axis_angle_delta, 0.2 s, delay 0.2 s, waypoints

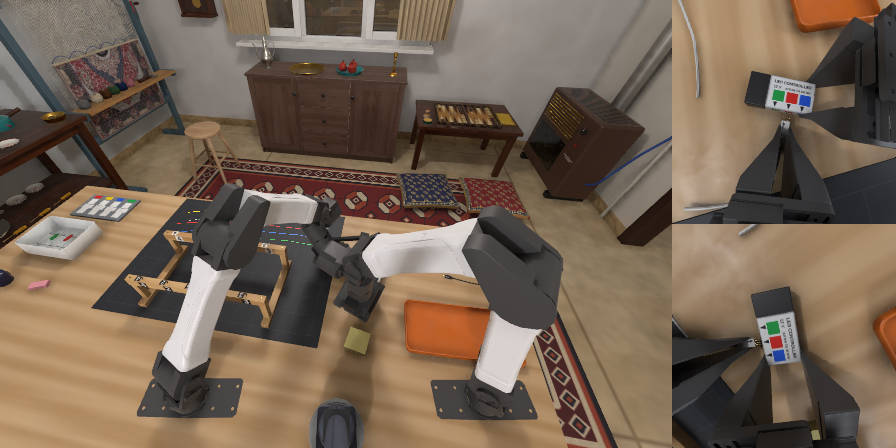R 309 -80 875, 20 -6 -98, -51 -86 -5, 40. L 354 -51 874, -28 -48 -83, -85 52 -2, 9. Camera -79 1 1508, 71 0 -71, 1 -100 0

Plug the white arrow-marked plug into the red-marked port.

right position: 0.0 0.1 0.0; rotation: 0.63 -0.39 -0.67 0.6; gripper: 3.0
left position: -0.4 -0.4 0.0; rotation: 0.79 -0.28 0.54 0.7; gripper: 0.0
